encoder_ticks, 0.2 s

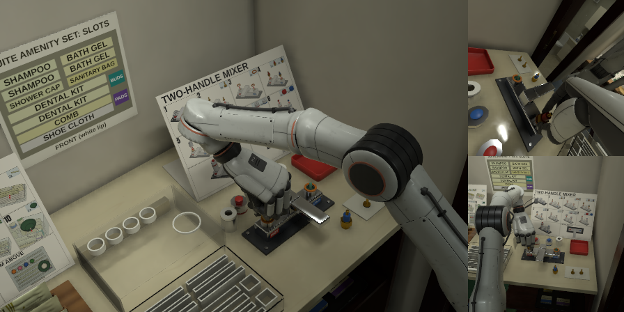R joints -10 42 66 -65 136 107, 614 26 85, -1 0 -100, -86 -52 1, 9, tips 22 44 176, 22 87 178, 9 62 104, -14 57 92, -30 55 83. Torso joints 408. Base. Camera -11 595 964, 61 -47 -64, -64 -76 -6
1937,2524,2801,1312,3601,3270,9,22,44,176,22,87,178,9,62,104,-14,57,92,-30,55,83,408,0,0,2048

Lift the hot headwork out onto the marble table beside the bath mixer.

1935,2517,2812,1319,3582,3269,0,23,65,171,25,68,172,9,62,99,-14,57,88,-29,56,79,408,0,0,2048
